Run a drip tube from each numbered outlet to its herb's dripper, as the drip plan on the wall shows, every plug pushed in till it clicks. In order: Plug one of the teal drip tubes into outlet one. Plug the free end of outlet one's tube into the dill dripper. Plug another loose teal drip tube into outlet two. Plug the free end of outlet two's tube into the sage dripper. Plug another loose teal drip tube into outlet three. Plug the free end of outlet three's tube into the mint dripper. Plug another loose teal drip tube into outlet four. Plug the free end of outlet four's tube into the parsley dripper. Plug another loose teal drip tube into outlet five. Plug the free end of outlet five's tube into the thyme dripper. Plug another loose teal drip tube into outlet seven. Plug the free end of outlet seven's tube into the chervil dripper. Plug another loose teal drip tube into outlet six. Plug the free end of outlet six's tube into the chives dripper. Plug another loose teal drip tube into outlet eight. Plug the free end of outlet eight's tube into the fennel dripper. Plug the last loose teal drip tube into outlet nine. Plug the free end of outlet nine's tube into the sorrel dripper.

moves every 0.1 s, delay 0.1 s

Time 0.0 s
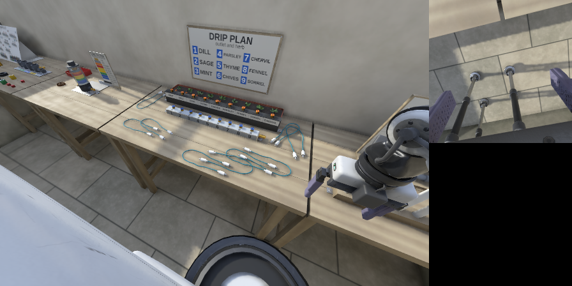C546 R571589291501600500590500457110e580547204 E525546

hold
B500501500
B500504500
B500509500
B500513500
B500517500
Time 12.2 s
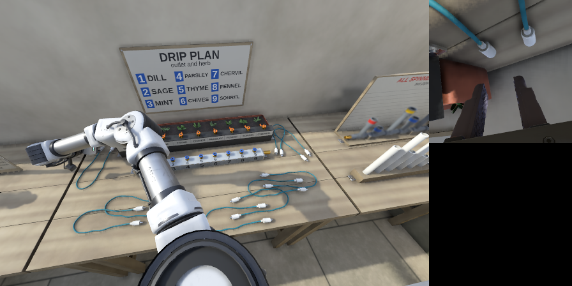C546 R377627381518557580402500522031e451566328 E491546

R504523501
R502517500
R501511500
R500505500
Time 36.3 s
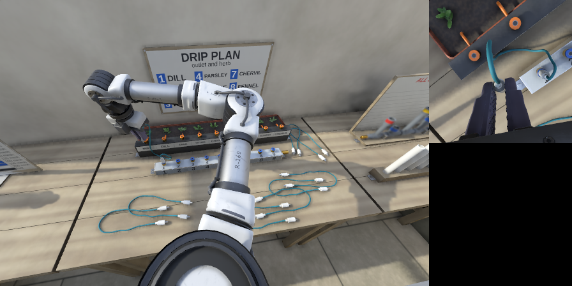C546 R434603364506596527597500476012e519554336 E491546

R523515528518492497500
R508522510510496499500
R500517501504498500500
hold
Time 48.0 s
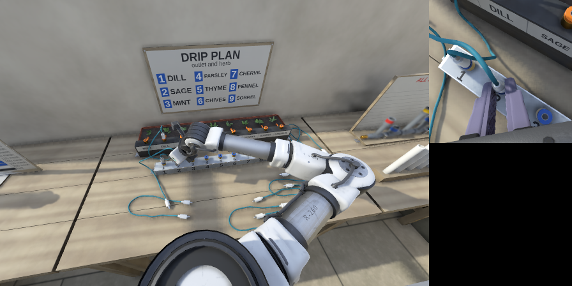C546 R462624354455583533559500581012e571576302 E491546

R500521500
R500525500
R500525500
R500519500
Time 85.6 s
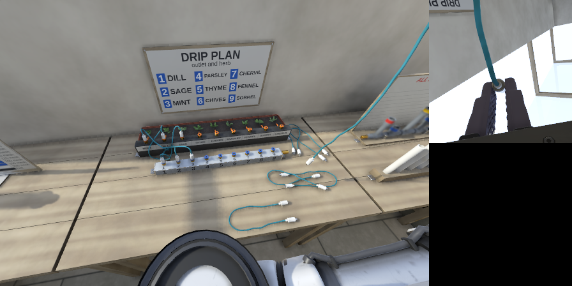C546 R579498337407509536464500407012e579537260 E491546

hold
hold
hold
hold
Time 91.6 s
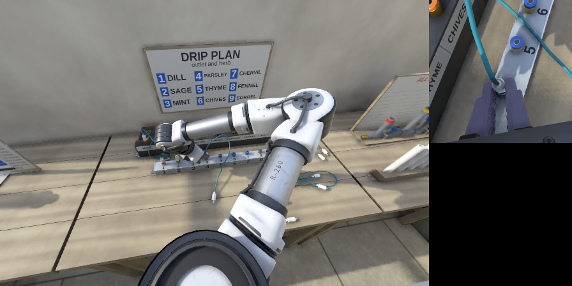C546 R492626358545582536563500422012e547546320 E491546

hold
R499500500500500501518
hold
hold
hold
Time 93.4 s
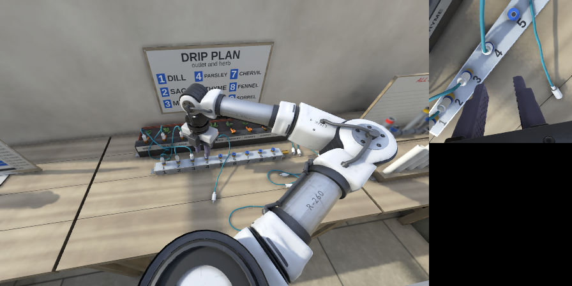C546 R490610348501600500589499454030e567555304 E491546

R505486482469477509500e488490512
R507493479468478506500e482480515
R509501475470479504500e482484515
R511515470479485502500e491487505
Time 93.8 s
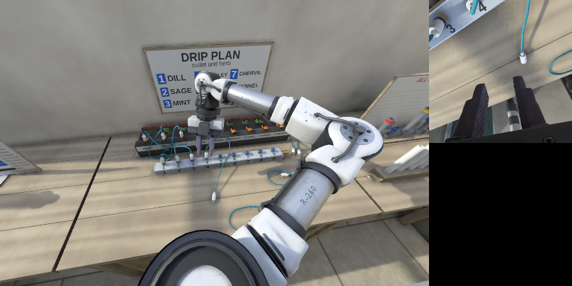C546 R492605340494589454599499486030e563554309 E491546

R512527465488492500500e505496493
R513536463495497500500e514508487
R512539467
R508535478
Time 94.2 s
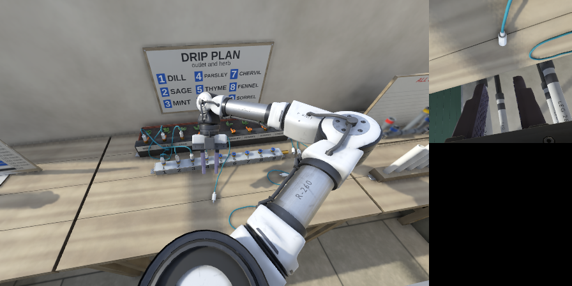C546 R497615326501576436600500502030e564552308 E491546

R504528489
R501516496
hold
hold
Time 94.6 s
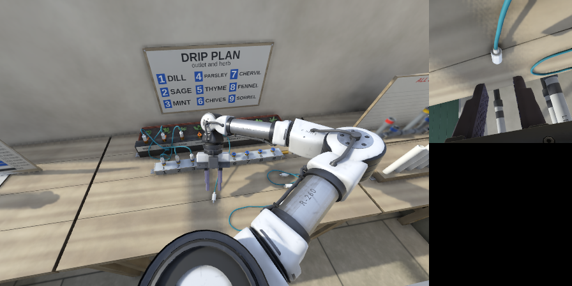C546 R499627319501576436600500502030e567559305 E491546

hold
R500510498497505500500
R500520496494509500500
R500525496494510500500
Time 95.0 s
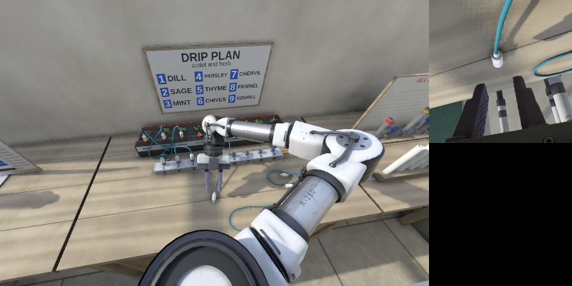C546 R499630319498575434600500497030e568560305 E491546

R500524497495508500500e503514499
R500518498498505500500
R500511499
R500505500500500500500
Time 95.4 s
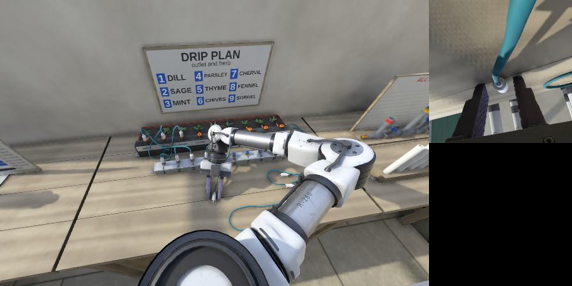C546 R499638318491571430599500487030e569566305 E491546

hold
hold
R500502500500500500470
hold
hold
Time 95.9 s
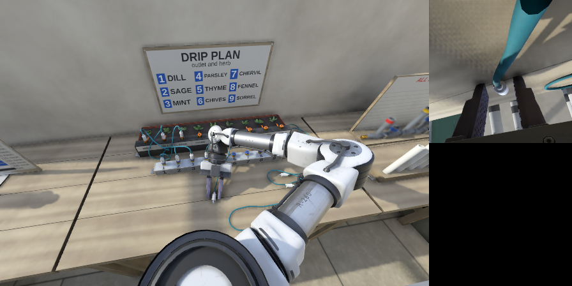C546 R499639318491570430599500487030e569567305 E491546

hold
hold
hold
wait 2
R501488502503500499500
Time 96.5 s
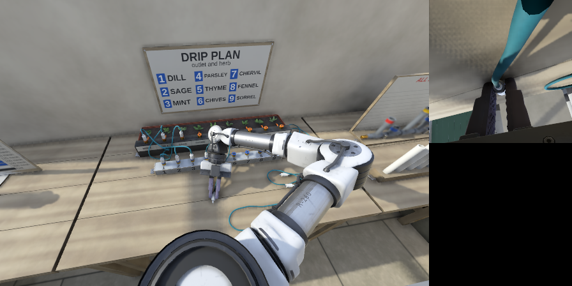C546 R499639318491570429599500487012e569567305 E491546

R503472507507499499500
R506458517514497499500
R509453527521496498500
R511452534527495498500e502457478
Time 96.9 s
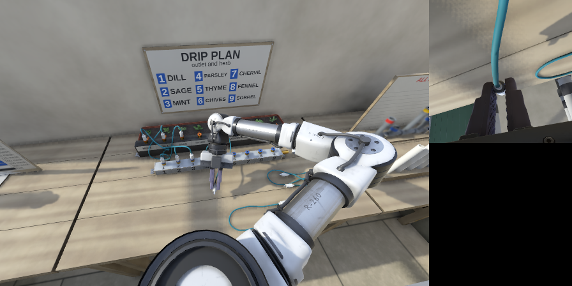C546 R501626323494580441599500490012e570559302 E491546

R512455540530494498500e503461475
R514461547534494499500e507478474
R517468554537493500500e513501476
R519478560539493501500e516512476
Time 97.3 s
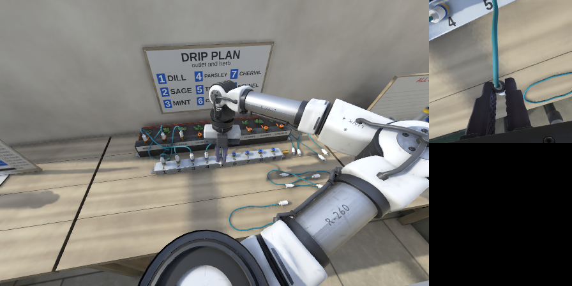C546 R507608342499599483600500499012e572544292 E491546

R520488565539494501500
R521496566538494502500
R521500566536494503500e514525482
R520504565532494504500e511528488
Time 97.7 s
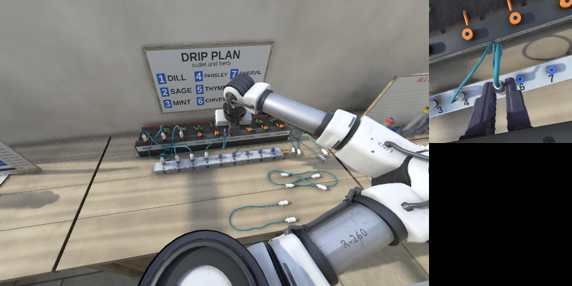C546 R516602369497593538600500509012e578551283 E491546

R518507559527495504500
R512517537519497503500
R505525514510499501500
R500519502504499501500
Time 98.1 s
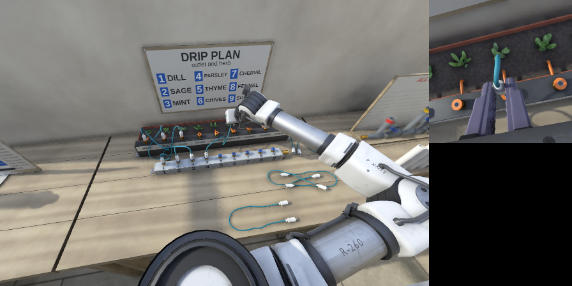C546 R522606388490575566599500515012e582563279 E491546

hold
R499503499500500500500
hold
hold
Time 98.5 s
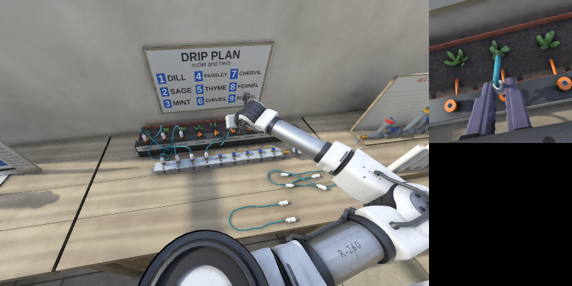C546 R522610388489573567599500516012e583567278 E491546

R500500500
R500500500499500500500
R501502499496500499500
R502505497493500499500
R501507498494500499500
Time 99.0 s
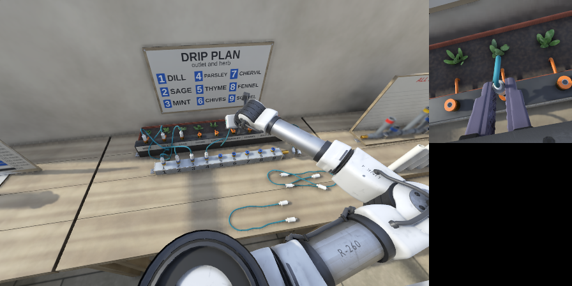C546 R522610388490575566599500516012e582566279 E491546

R501508500
R500511500
R500515499
R500519499
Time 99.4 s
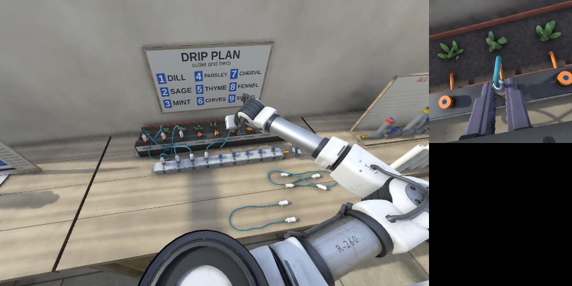C546 R522613388490578562599500516012e582565280 E491546

R500522499
R501520500
R501518499
R501510499
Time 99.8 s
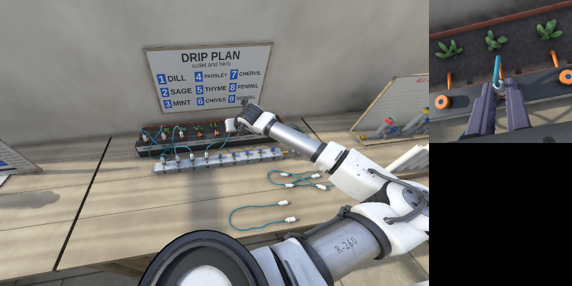C546 R522615389490576564599499516012e582568281 E491546

R500501499
R500499499
hold
hold
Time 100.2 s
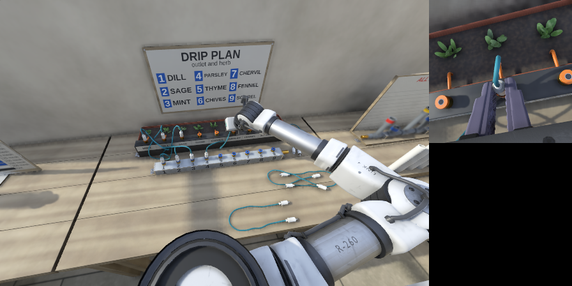C546 R522614388490578562599500516012e582566280 E491546

R500499499499500500518
hold
hold
hold
hold
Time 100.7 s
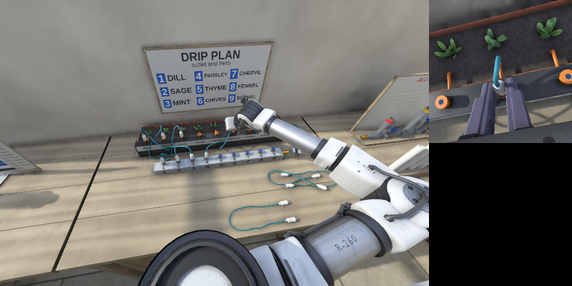C546 R522615388490578562599500516021e582566281 E491546

hold
hold
hold
R501488491
R500476481500501500500
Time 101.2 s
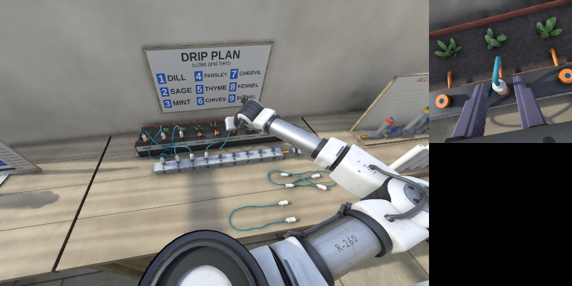C546 R522614387490578561599500516030e582566280 E491546

R493467471496506500500
R482466465491511499500e494468501
R472474460487515499500e488462511
R466483456485519500500
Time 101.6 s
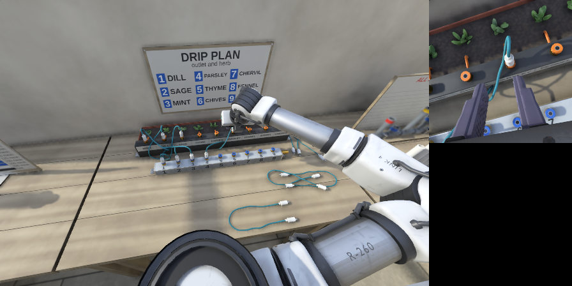C546 R517601375497583556600500505030e581556277 E491546

R462489453484521501500e480469526
R461492451483522502500e482486532
R461493451483521504500e482491531
R463494453484519504500e484500531
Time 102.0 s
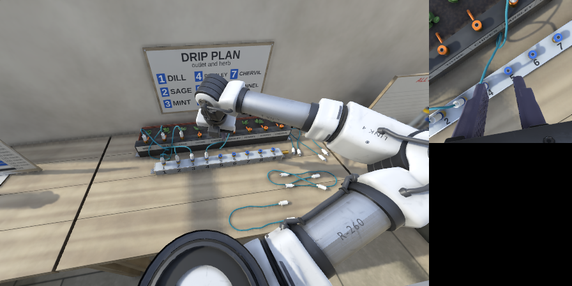C546 R502596355509594534597500474030e574544286 E491546

R469495461488515503500e487503526
R477497471493509503500
R488498484496505502500
hold
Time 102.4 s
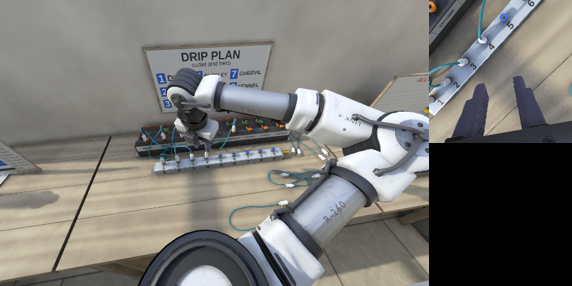C546 R490594340509598519590500457030e568543296 E491546

R499500500
hold
hold
B500498500
